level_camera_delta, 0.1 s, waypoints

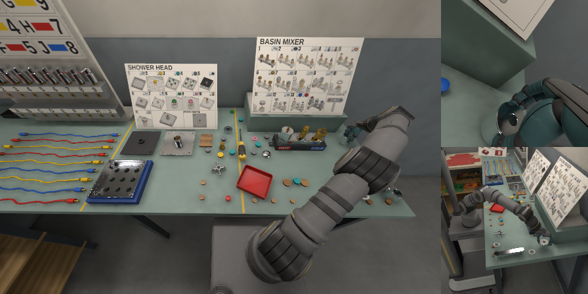R 594 492 475, 0 100 0, 44 0 90, 40, tips 13 12 104, 20 65 105, 6 65 105. Base. Head 0 50. Camera 1331, 0 77 64, 100 0 0

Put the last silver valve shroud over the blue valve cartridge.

R499484501500499499485t501515498i499493499m500493498 B500500500 E499501
